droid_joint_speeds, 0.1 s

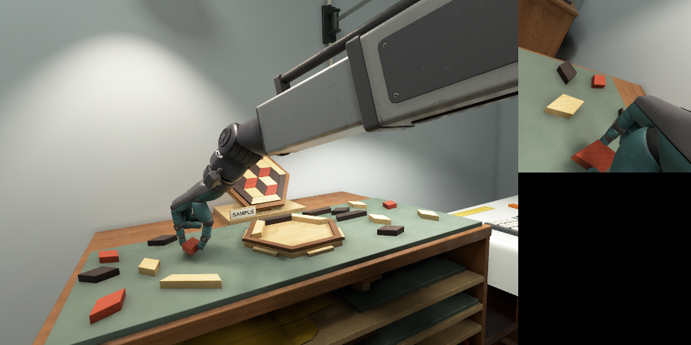R joints -6 78 143 27 -44 -43, 748 147 874, 5 4 -100, 82 57 6, 13, tips 15 23 122, 15 67 123, 6 34 82, -9 30 75, -17 31 66. Torso joints 700. Base. Camera 223 323 1077, 82 -56 -13, -57 -82 -6

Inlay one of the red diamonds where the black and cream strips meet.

[0.16, 0.04, -0.094, -0.44, 0.31, 0.75, 1.00, 0.000, 0.000, 0.000, 0.000, 0.000, 0.000, 0.000, 0.006, -0.010, 0.001, -0.004, -0.015, 0.000, 0.000, 0.000, 0.000, 0.000, 0.000, 0.00]
